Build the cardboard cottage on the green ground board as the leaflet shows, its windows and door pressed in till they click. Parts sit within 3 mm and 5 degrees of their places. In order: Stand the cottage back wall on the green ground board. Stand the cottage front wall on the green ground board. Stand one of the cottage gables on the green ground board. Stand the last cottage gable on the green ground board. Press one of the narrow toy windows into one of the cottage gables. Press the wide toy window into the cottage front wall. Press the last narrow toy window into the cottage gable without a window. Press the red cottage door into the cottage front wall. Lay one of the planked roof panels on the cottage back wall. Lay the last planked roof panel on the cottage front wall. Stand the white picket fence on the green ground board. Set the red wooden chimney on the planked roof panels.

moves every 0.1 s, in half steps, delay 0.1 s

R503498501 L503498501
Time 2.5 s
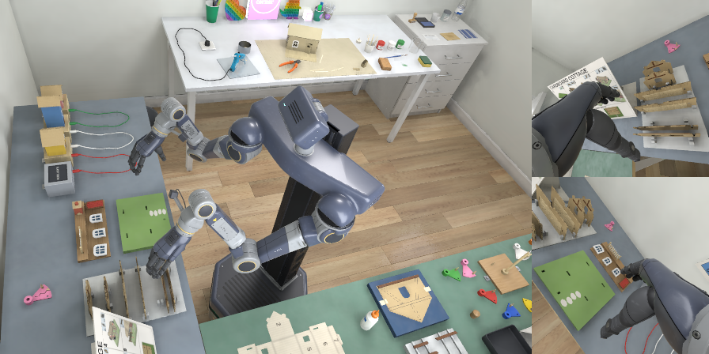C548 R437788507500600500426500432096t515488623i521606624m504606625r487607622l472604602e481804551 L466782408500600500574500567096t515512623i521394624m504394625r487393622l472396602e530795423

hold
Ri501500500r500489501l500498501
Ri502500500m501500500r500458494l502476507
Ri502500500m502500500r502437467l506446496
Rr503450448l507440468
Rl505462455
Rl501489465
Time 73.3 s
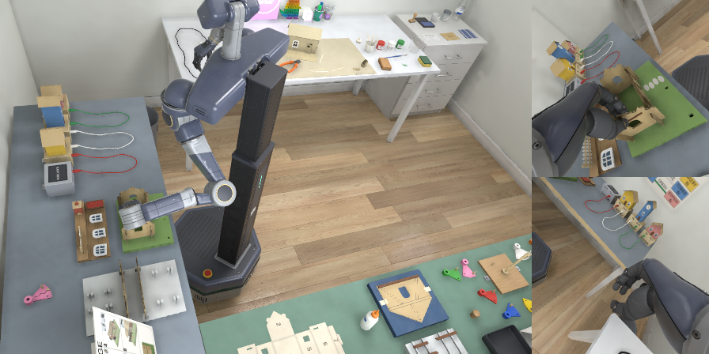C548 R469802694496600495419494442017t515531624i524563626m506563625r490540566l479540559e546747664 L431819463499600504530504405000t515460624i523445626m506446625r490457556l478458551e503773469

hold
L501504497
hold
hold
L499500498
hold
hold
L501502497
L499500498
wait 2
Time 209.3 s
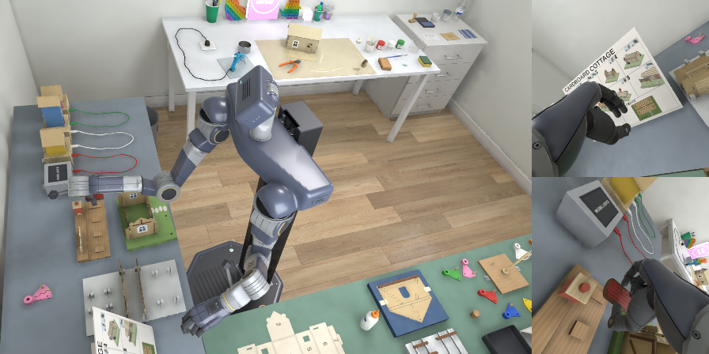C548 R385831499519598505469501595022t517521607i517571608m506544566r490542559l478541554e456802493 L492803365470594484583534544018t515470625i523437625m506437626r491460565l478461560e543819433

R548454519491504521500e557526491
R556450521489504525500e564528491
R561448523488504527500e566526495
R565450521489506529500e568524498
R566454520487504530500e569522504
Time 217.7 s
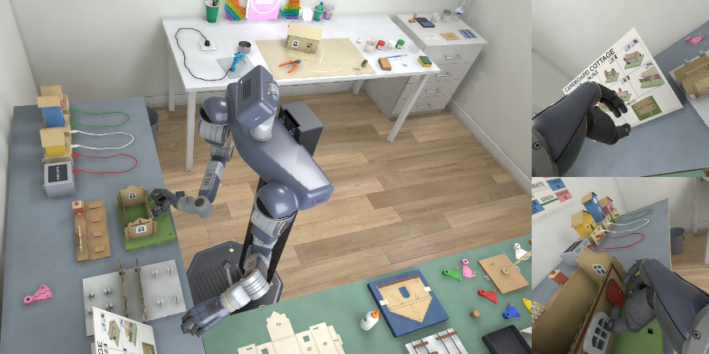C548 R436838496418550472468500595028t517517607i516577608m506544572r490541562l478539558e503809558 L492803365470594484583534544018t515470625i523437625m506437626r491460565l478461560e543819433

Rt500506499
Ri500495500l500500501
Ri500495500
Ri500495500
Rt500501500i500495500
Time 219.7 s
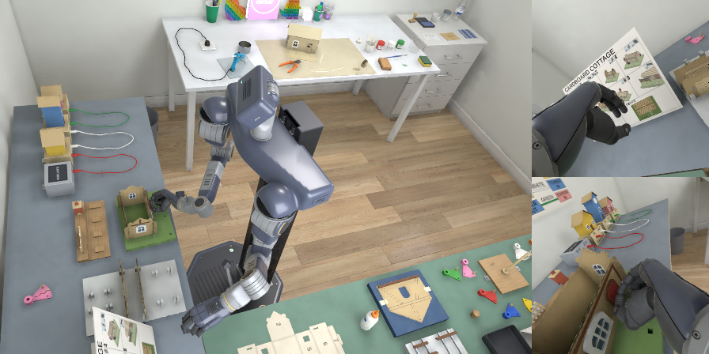C548 R436838496418550472468500595000t517539607i519551609m506543574r490540566l478539560e503809558 L492803365470594484583534544018t515470625i523437625m506437626r491460565l478461560e543819433

Rt500501499i500499499
Rt501503498i501496497m500500499r500500499l501500499
Rt501505496i501493496m500500497r500500497l501500497
R501502502t501507496i502492495
R501504502t501507496m500500497r500500497l501500497
R500502500m500500497r500500497l501500497
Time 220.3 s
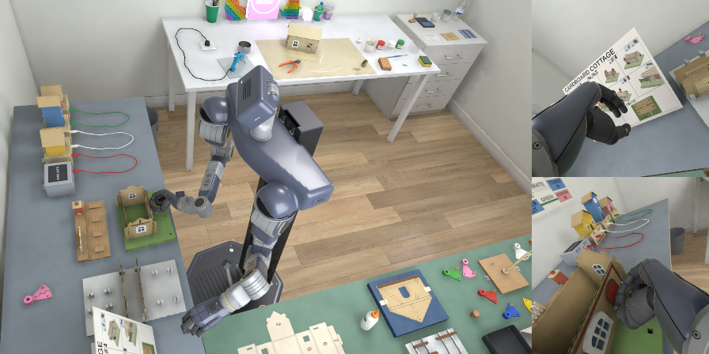C548 R436838496418550472468500595000t517540606i519550607m506543571r490540563l479539557e503809558 L492803365470594484583534544018t515470625i523437625m506437626r491460565l478461560e543819433

R497502499m500500497r500500497
Rm500500497r500500497l500500498
R497500499m500500497r500501497l500500498
Rm500500497l500501498
Rm500500497r500501498l500501498
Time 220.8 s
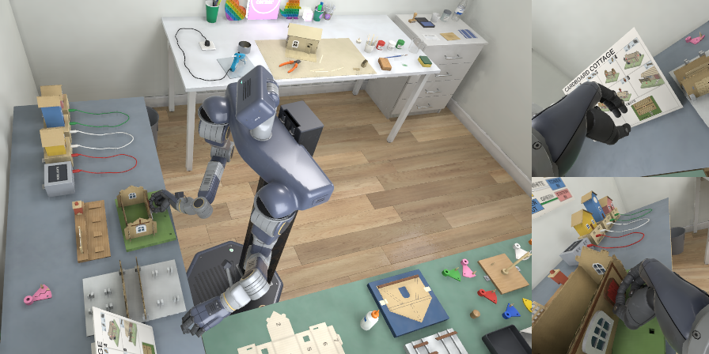C548 R435839496418550472468500595000t518540606i519550607m506544566r490541559l479539553e503809557 L492803365470594484583534544018t515470625i523437625m506437626r491460565l478461560e543819433

Rm500500497r500501498
Rm500501498l500501499
Rm500501498r500501499l500501499
R500500500m500501499r500501499l500501499
R497500499
Rr499501499l500501500
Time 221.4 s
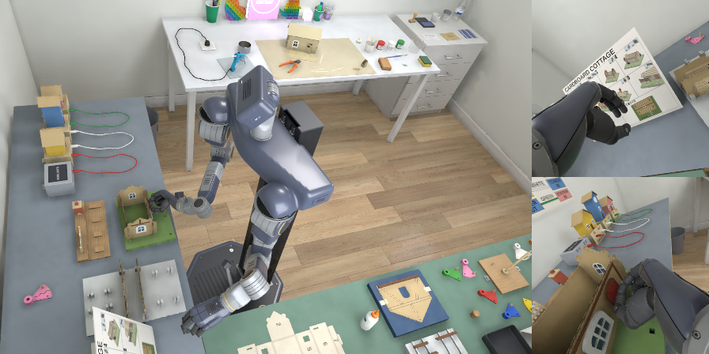C548 R435839496418550472468500595000t518540606i519550607m506545563r490542556l478541551e503809557 L492803365470594484583534544018t515470625i523437625m506437626r491460565l478461560e543819433

R497502499
hold
hold
R512498505
R527492510t501506497i501495497
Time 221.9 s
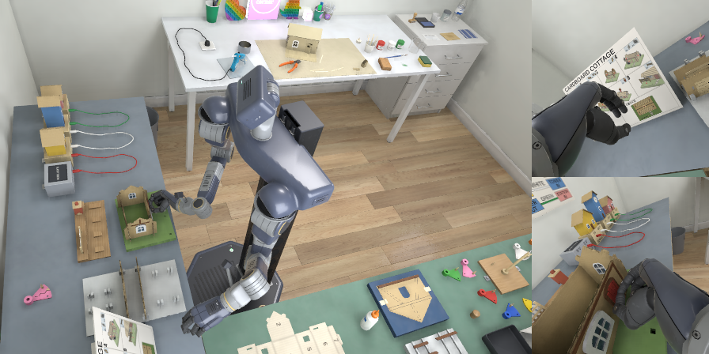C548 R436839496418550472468500595000t518540606i519550607m506545563r489543556l478542551e503809558 L492803365470594484583534544018t515470625i523437625m506437626r491460565l478461560e543819433

R536470514t501505497
R541446516t501504498i501496498
R541430511t500498501i500503500m500500502r500499502l500499501e527486512
R536422503t499489501i498515501m500500505r500499503l501498505e546490499
R531418494t499483500i497521500m500497509r501498508e541498488
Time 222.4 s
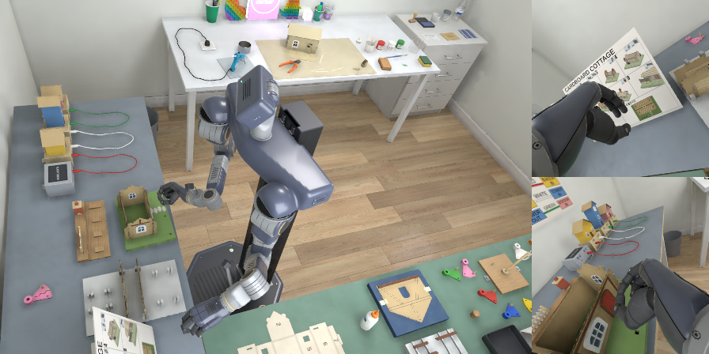C548 R446824499418550472468500595000t517537607i519555608m506545565r490542558l478541553e509805561 L492803365470594484583534544018t515470625i523437625m506437626r491460565l478461560e543818433

R526422490t499483500i497519500m500499508r500499505e530504481
R518440492t499489501m500500506l500500502e525506479
R512460493t500495500r500500502l500500502e521504484
R507480496e511502491
Rr500500502l500500502
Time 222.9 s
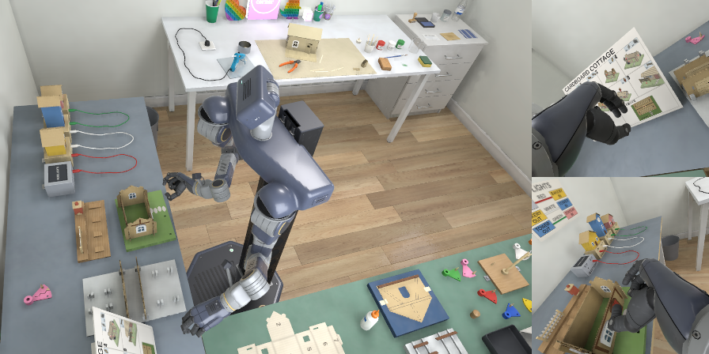C548 R451810496418550472468500595024t517520607i516574608m506544574r490540564l478540557e515806557 L492803365470594484583534544018t515470625i523437625m506437626r491460565l478461560e543818433

Rr500500502
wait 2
Rt500498504i500504506m500500505
Rt501490513i501513515m499505523l501499500
Rt502480517i503524516m498528544
Rt499473512i507522510m498551543l501499501
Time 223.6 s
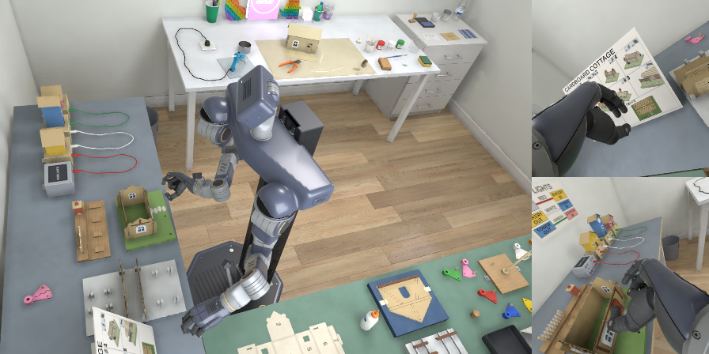C548 R450810496418550472468500595036t517513616i516585620m506545590r490540566l478540559e515806557 L492803365470594484583534544018t515470625i523437625m506437626r491460565l478461560e543818433

Rt499479503i506515501m501554525
Rt497489499i504507499m503534506
Rt498495499m502516500
hold
hold
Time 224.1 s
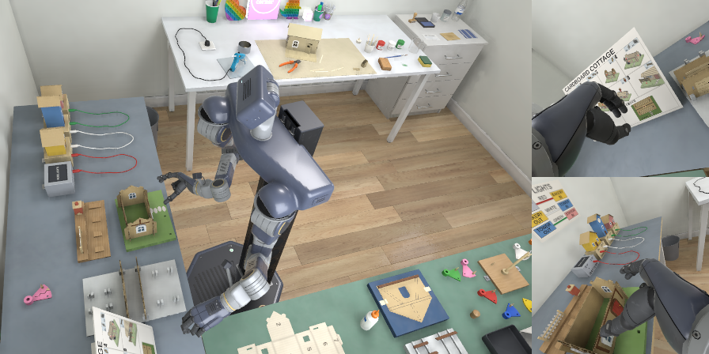C548 R451810496418550472468500595096t515488623i523606624m506605625r490540566l479539560e515806557 L492803365470594484583534544018t515470625i523437625m506437626r491460565l478461560e543818433

R489494504503490501500t500509502i500496502m500496500e518484515
R477490508506480499500t500512502i500488502m500489500e534468531
R470488508510474497500t500513501i500488501m500489500e527462540
R465486504513468495500t500511500i500489500m500489500e514464540
R464486497515466494500t500509500i500491500m500488500e505470536
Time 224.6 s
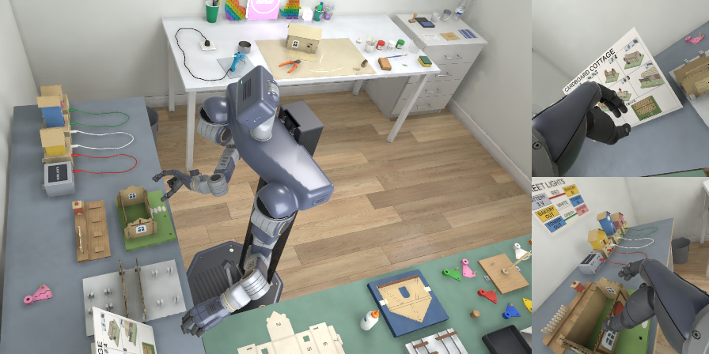C548 R445808497424553463454495588078t515501625i523593626m506595626r490540566l479539560e520799564 L492803365470594484583534544018t515470625i523437625m506437626r491460565l478461560e543818433

R465488490515466494500t500511500i500490500m500488500e499480526
R469490481515466494500t500511500i500490500m500488500
R471490473517466493500t500510500i500491500m500488500
R474492466518468495500t500509500i500489500m500488500
R475494459518468495500t500509500i500488500m500487500
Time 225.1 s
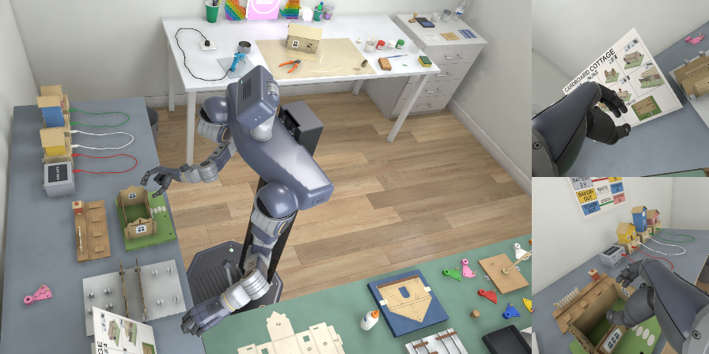C548 R437806492442564450428488568046t515516625i523578626m506576626r490540566l479539560e519799566 L492803365470594484583534544018t515470625i523437625m506437626r491460565l478461560e543819433

R478496453519468494500t500510500i500487500m500492500
R481496446521470493500t500510500i500493500m500494500
R483498441521470493500t500505499i500495499
R484500435523470492500i500497499m500498499
R487502429523472492500t500505499i500496499m500497499r500500498l500500499
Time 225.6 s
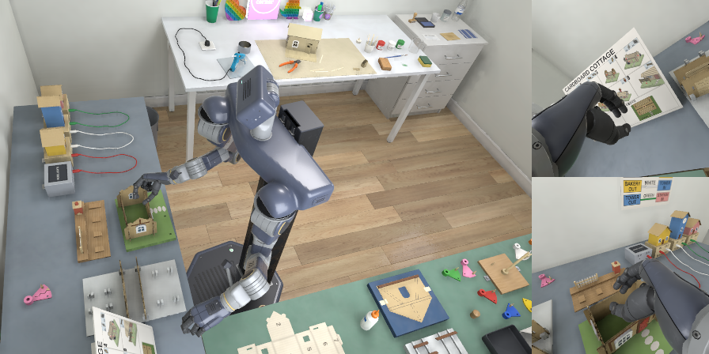C548 R432806477462577449411483541020t515529624i523564625m506564626r490540566l479539560e508812549 L492803365470594484583534544018t515470625i523437625m506437626r491460565l478461560e543819433

R490502425523472492500t500501500i501500500m500499500r500499500l500501500
R491504420524472493500t500502500i500499500m500498500r500500499
R493504414526472492500t500499500i500501500m500501500r500500501l500500501
R497504410526472492500i500501500m500501500
R498506407526474492500
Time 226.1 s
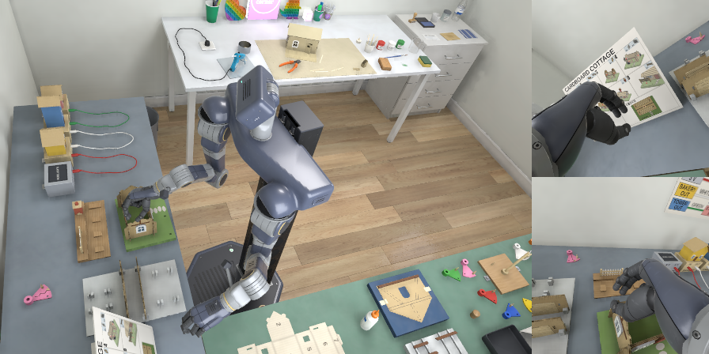C548 R429808455481590461402484513017t515531624i523562625m506562625r490540566l479539560e493819521 L492803365470594484583534544018t515470625i523437625m506437626r491460565l478461560e543819433

R499508402526474492500e459488399
R501508396527474494500e464480401
R504510394527474494500
R504512394525476495500
R505510399522478494500
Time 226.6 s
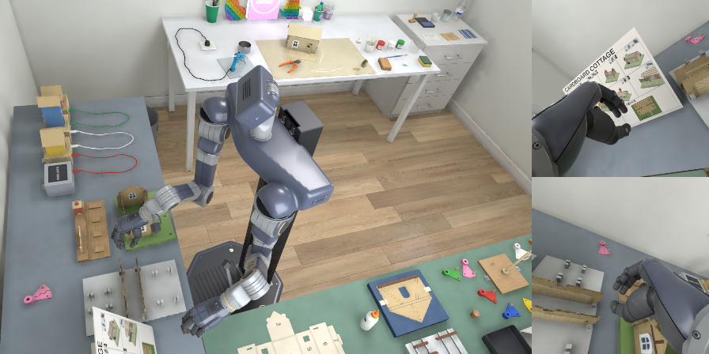C548 R430811428494598482401492485018t515530624i524563625m506563625r490540566l479539560e482812494 L492803365470594484583534544018t515470625i523437625m506437626r491460565l478461560e543818434

R506510409520482495500
R505512428516486496500
R503516445512488498500
R503528464506492499500
R503540477504496500500
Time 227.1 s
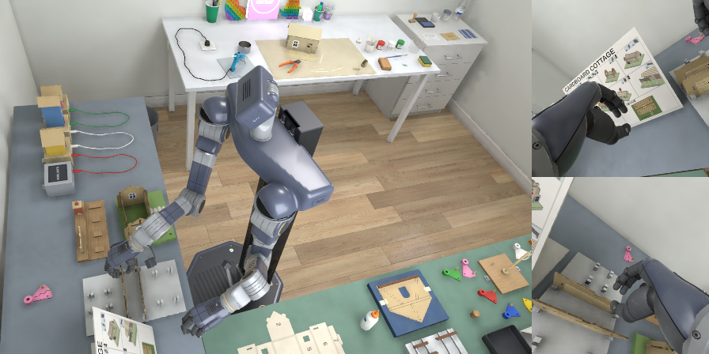C548 R431815407500600499405500470018t515530624i524563625m506563625r490540566l479539560e478804480 L492804364470594484583534544018t515470625i523437625m506437626r491460565l478461560e543818434

R501530490
hold
R499500503
hold
hold
hold
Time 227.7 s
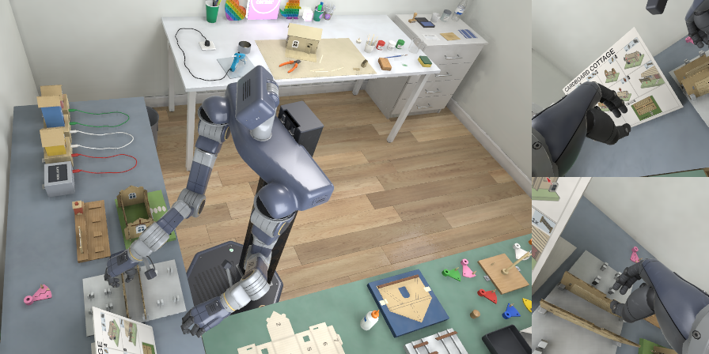C548 R431820405500600500405500469018t515530624i524563625m506563625r490540566l479539560e478804480 L492804365470594484583534544018t515470625i523437625m506437626r491460565l478461560e543818434

hold
R500498504
hold
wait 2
R503510501498498501500
R503522498
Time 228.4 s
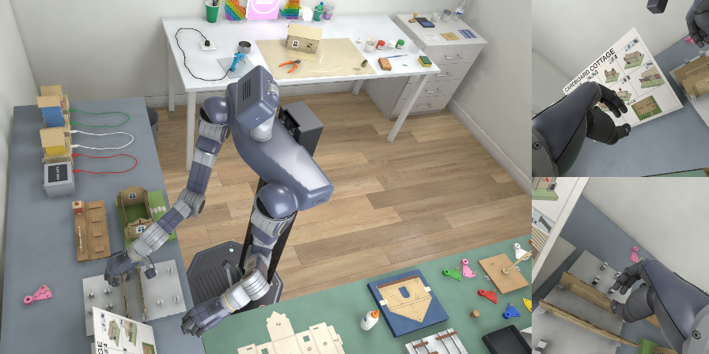C548 R431821405500600500405500468018t515530624i524563625m506563625r490540566l479539560e478805481 L492803364470594484583534544018t515470625i523437625m506437626r491460565l478461560e543818434

R503526501
R501526502
R501526502
R501526502
R501524502
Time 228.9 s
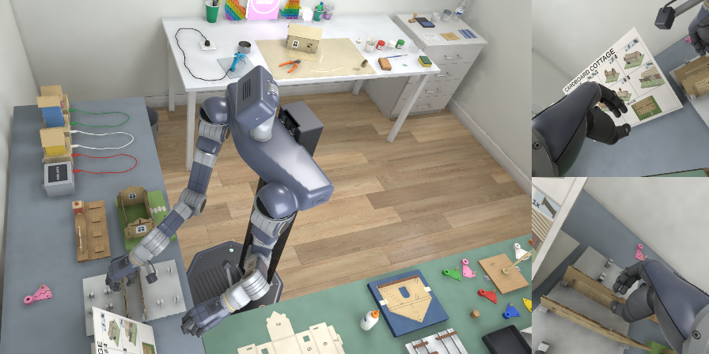C548 R431829405500600500405500468018t515530624i524563625m506563625r490540566l479539560e479807483 L492803365470594484583534544018t515470625i523437625m506437626r491460565l478461560e543818434

R501520502
hold
R501502502
hold
Rt500504500i500496500m500495500
hold
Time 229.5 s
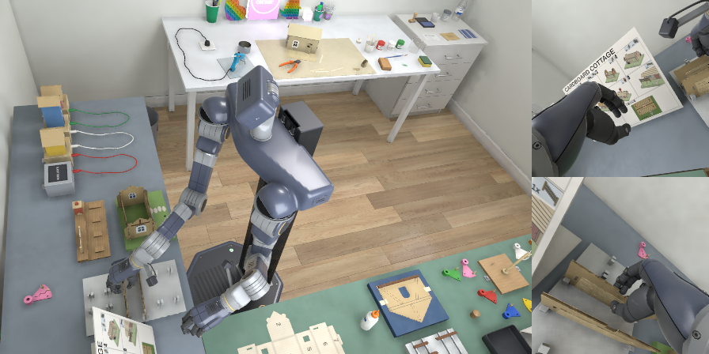C548 R431832405500600500405500468016t515531624i524562625m506562625r490540566l479539560e480807484 L492803365470594484583534544018t515470625i523437625m506437626r491460565l478461560e543818434

Ri500496500m500495500
Rt500503500i500495500m500495500
Rt500503500m500495500
Rt500503500i500495500m500495500
Rt500503500i500495500m500495500
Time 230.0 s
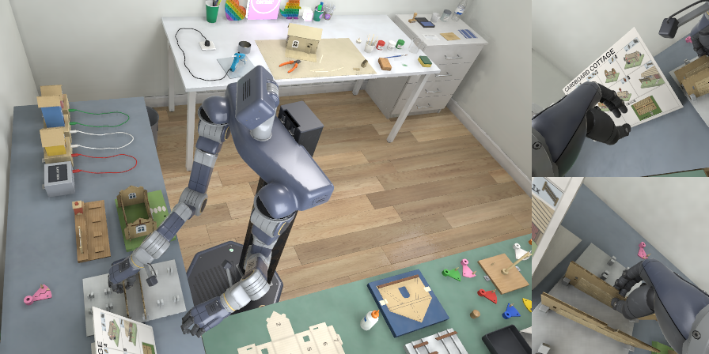C548 R431832405500600500405500468003t515536624i524555625m506554625r490540566l479539560e480807484 L492803365470594484583534544018t515470625i523437625m506437626r491460565l478461560e543818434

Rt500503500i500495500m500499500
Rt500501500i499499500m500498499l500500499
Rt501506498i499498499m500497498r500500498l500500498
Rm500496498r500500497l501500497
Rt501508498i499496499m499495498r500500497
Rt500507498r500500497l501501497
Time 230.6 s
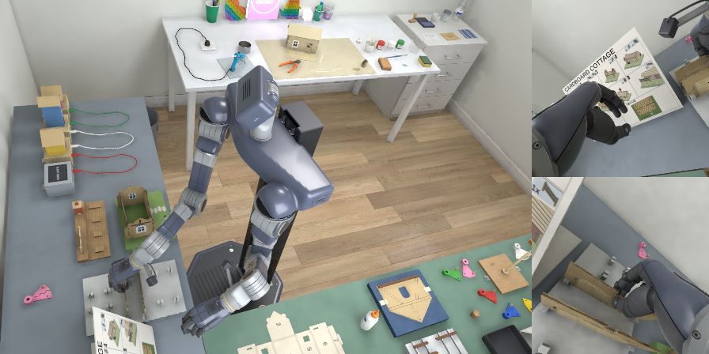C548 R431832405500600500405500468000t515538624i524553626m507553626r490540564l479539558e480807484 L492804365470594484583534544018t515470625i523437625m506437626r491460565l478461560e543818434

R502488503r500500497
R500472504m500495498r500500497l500500498
R499454503r500500497l500500498
R500442504
R493444511496504498500
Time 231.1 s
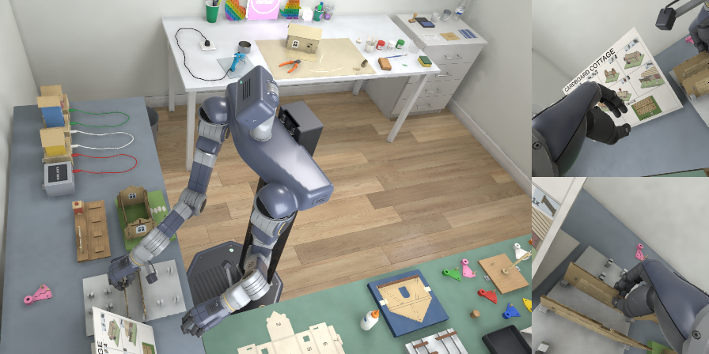C548 R431825405500600500405500468000t515538624i523552626m506552626r490540560l479540554e479805482 L492803365470594484583534544018t515470625i523437625m506437626r491460565l478461560e543818434

R482460524492510493500i500497498r500501499l500501499
R472474536488514491500
R468486541487516489500
R463492548484520488500r499501499l500500499
R458496556481524488500e510512513
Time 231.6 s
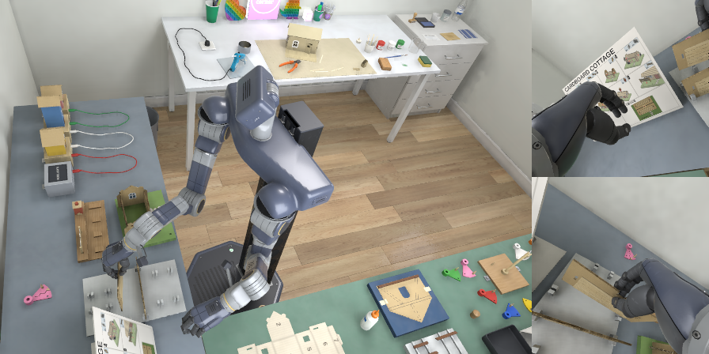C548 R425817412506599490402504479000t515538624i524553625m506552626r490541558l479541553e477806484 L492803365470594484583534544018t515470625i523437625m506437626r491460565l478461560e543818434

R456494560480526486500e510510513
R456494560479528484500e504506511
R456494560479528484500e507504505
R459496558480528486500e509502500
R463494556481528488500e510500494
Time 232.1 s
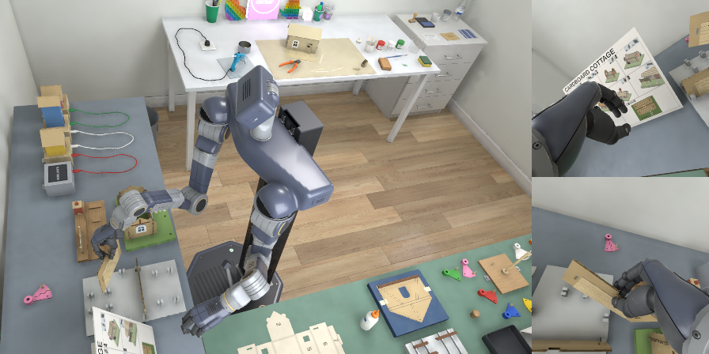C548 R413815427515594468401516502000t515538624i524553625m506552626r490541558l478541552e480808486 L492804365470594484583534544018t515470625i523437625m506437626r491460565l478461560e543818433

R465494556481530488500e513494486
R466496554480530486500e515490478
R468496553480528486500e512486473
R470494552481528488500e509482467
R471496551483530487500e507476464
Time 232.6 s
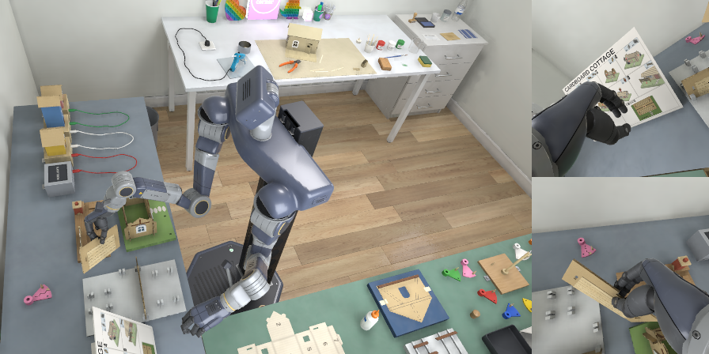C548 R404814441515584447408531524000t515538624i524553625m506552626r490541558l478541552e483806480 L492803365470594484583534544018t515470625i523437625m506437626r491460565l478461560e543819433

R475496549483530487500e505470460
R476496548484530488500e504466459
R478496547484530488500e500462456
R482496545483532487500e497456454
R485496543483532487500e492460461
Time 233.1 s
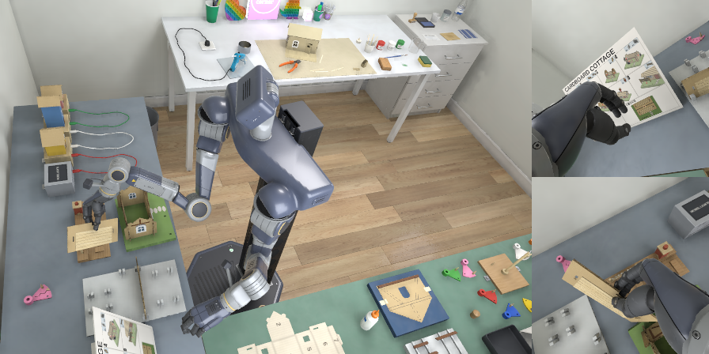C548 R396812453507572431422547542000t515538624i524553625m506552626r490541558l478541552e484796469 L492803365470594484583534544018t515470625i523437625m506437626r491460565l478461560e543818434

R487496542484532488500e487472477
R487496542486532487500
R489496538486532487500
R491498537487532489500
R495496535487532489500
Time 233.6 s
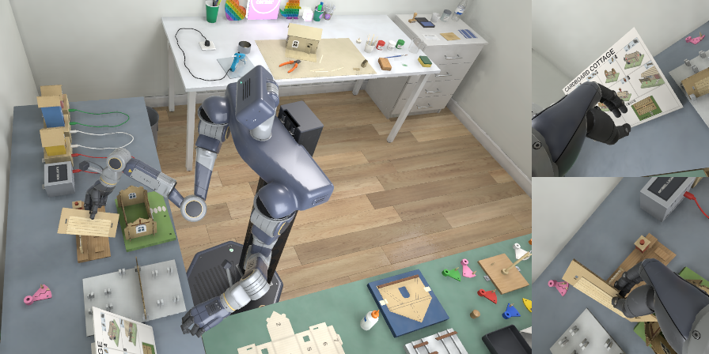C548 R392811463492561421444563554000t515538624i524553625m506552626r490541558l478541552e481790464 L492803365470594484583534544018t515470625i523437625m506437626r491460565l478461560e543818434

R498496533486532487500
R500496532486532487500
R503496530489534488500
R506496527489534488500
R508498526489532488500
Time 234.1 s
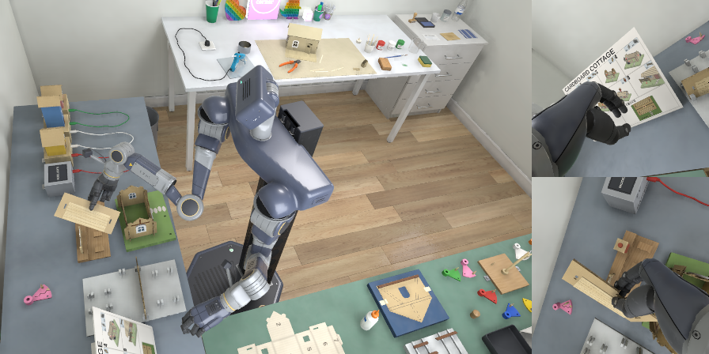C548 R391810471473553420470574560000t515538624i524553625m506552626r490541558l478541552e480786461 L492803365470594484583534544018t515470625i523437625m506437626r491460565l478461560e543818434

R511498524490532487500
R514496520490534487500 L491502512501500497500
R515496519491534489500 L472504527502502495500
R517496518491534489500t502507498m499495497r500501500 L452508545504506491500
R521496516492534486500 L439512560505506488500
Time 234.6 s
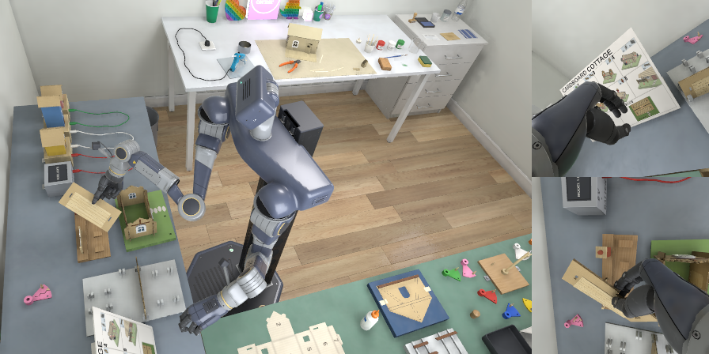C548 R394810477454550427498582557000t515538624i524553625m506552626r490541558l478541552e482782458 L487804368473595486585531543018t515470625i523437625m506437626r491460565l478461560e545818434

R522498515492534486500 L430514567505506488500
R525498511493534488500 L427514569507508487500
R528496509495534487500 L427514569507508487500
R531496506495534487500 L427516569507508487500
R534496504497534486500 L427516569506508485500
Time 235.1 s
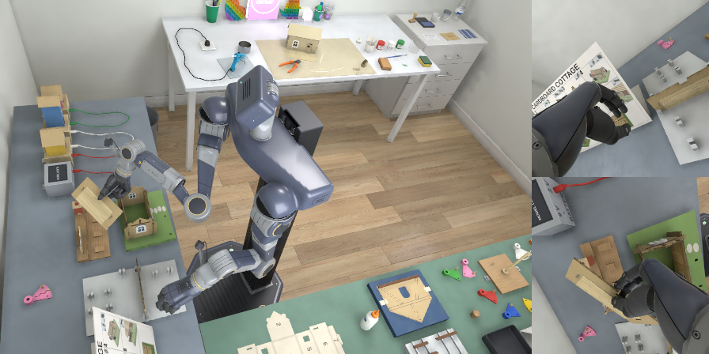C548 R400809480439552441526584548000t516538624i524553625m506551625r490542558l478541552e488776454 L468809387484598492590518539018t515470625i523437625m506437626r491460565l478461560e543819430

R536496503497534486500 L425514570506508485500
R538498502497534486500 L429514565507506487500
R538498499498532488500 L439512558506506490500
R536498498498528488500t500508497i499497499m500496498 L451512548504506491500
R531498498499522489500 L462512538503504494500
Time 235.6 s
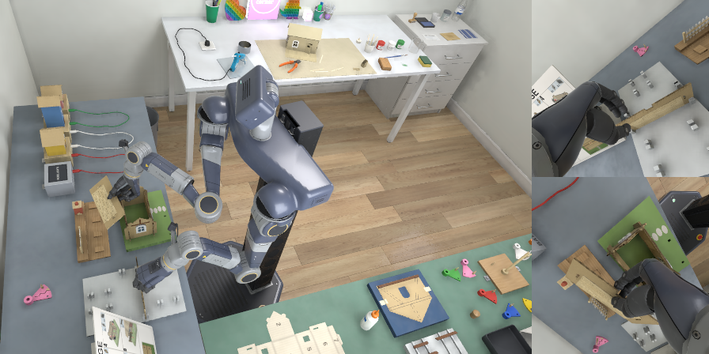C548 R409809481430559460549581534000t516538624i524553625m506551625r490542558l478541552e497770452 L450813404496600498594504534018t515470625i523437625m506437626r491460565l478461560e529817424

R532506500500518491500 L472522527502502496500
R540518502500518491500 L481538520502502496500
R541526507499514494500 L491536512
R534528511501508497500 L498516505
R521522509
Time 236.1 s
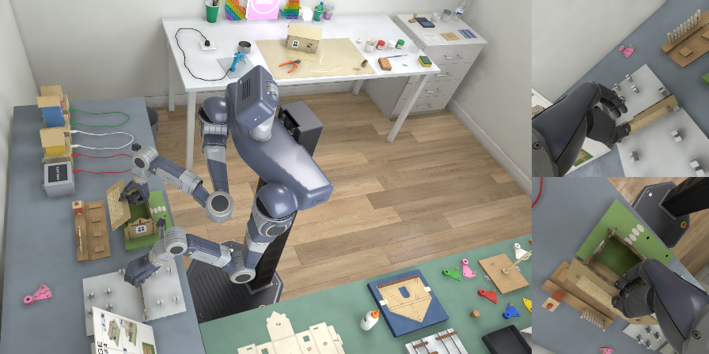C548 R418813482429564471559577525000t516538624i524553625m506552625r490542558l478541552e507770453 L444821410501600500595499532018t515470625i523437625m506437626r491460565l478461560e529817425

hold
hold
L501500502
hold
hold
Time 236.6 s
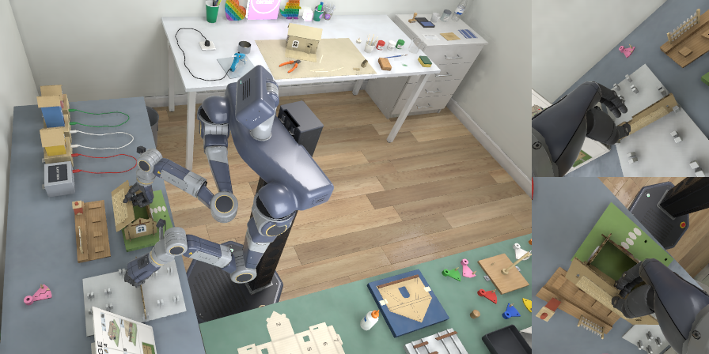C548 R420815483429564472560576525000t516538624i524553625m506552625r490542558l478541552e508771453 L445821410500600500595500532018t515470625i523437625m506437626r491460565l478461560e530817425

L501498502
R503500501
L501496502
R503500501
L501498502
hold
Rt499507498m500497499
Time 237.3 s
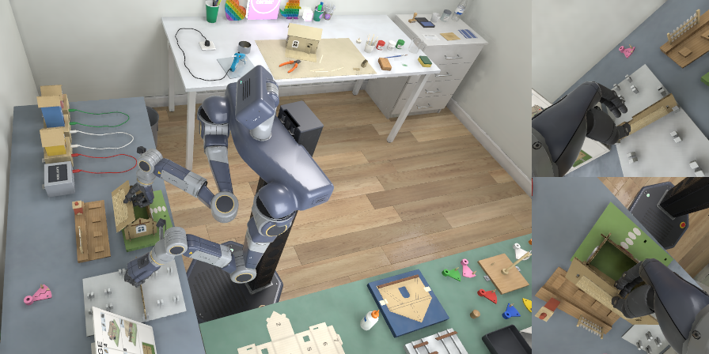C548 R420815482429564472560577525000t516538624i524553625m506552625r490542558l478541552e508771453 L444820410500600500595500532018t515470625i523437625m506437626r491460565l478461560e529817425

R503498501501498502500
R503500501504496502500
R503500501505494502500
R502500499505492502500
R503500498505494504500
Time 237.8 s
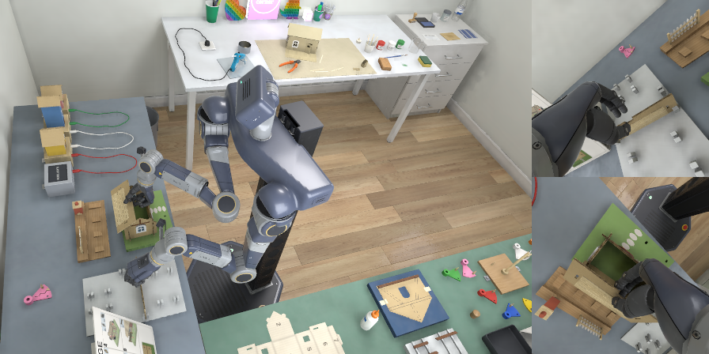C548 R421815482429564471558576529000t515538624i524553625m506552626r490542558l478541552e510772454 L444820410500600500595500532018t515470625i523437625m506437626r491460565l478461560e529817425

R504500500504496502500
R504500502503498501500
hold
hold
R501500502497500499500
